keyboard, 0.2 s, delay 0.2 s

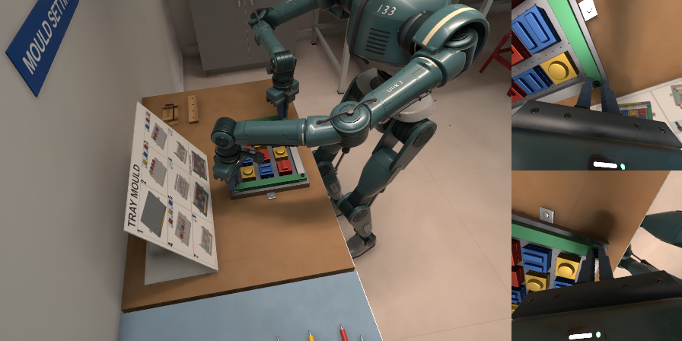R 49 782 929, 0 100 0, 76 0 65, 9. L -112 779 617, 0 100 1, -46 1 -89, 17. Base. Camera 832, -5 76 65, 100 6 0

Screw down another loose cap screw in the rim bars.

R> r1 w1 z14 L> e1 x17
